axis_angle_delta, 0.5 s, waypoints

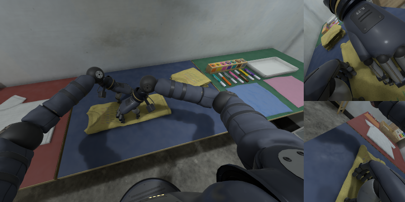R 463 -13 22, 0 0 -100, 2 100 0, 54, tips 15 12 124, 21 82 125, 4 82 125, -13 82 121, -28 85 109. L 583 -15 23, 0 0 -100, 2 100 0, 55, tips 15 -11 124, 21 -82 125, 4 -82 125, -13 -82 121, -27 -85 109. Base. Camera 125 -23 530, 63 -19 -76, -29 -96 0

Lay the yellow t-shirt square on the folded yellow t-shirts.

right position: -0.1 0.0 -0.4; gripper: 5.5; thumb: 0.0 0.0 0.0; index: 0.0 0.0 0.0; middle: 0.0 0.0 0.0; ring: 0.0 0.0 0.0
left position: -0.1 0.0 -0.4; rotation: 0.95 -0.32 0.00 0.4; thumb: 0.0 0.0 0.0; index: 0.0 0.0 0.0; middle: 0.0 0.0 0.0; ring: 0.0 0.0 0.0; little: 0.0 0.1 0.0
base: 0.0 0.0 0.0
